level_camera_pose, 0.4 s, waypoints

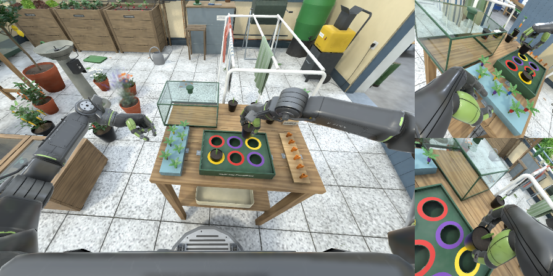R 164 442 402, 0 100 1, -36 -1 93, 42, tips 15 17 124, 24 75 125, 6 74 125, -10 41 58, -21 41 53. L -227 461 376, 65 53 -55, -57 -14 -81, 10, tips 15 -29 124, 16 -64 125, 6 -43 75, -10 -40 66, -21 -39 60. Base. Head 0 52. Camera 550, 0 78 62, 100 0 0
R541611350500600501464499593042t500500500i500500500m500500500r500500500l500500500 L443615344565553445443486419010t500500500i500500500m500500500r500500500l500500500 B500500500 E500500

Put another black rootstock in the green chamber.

R530609330500600500464500593027t501511498i499494498m500494498r499501498l500501499 L443615344565553446443486419010t500499500r500500501
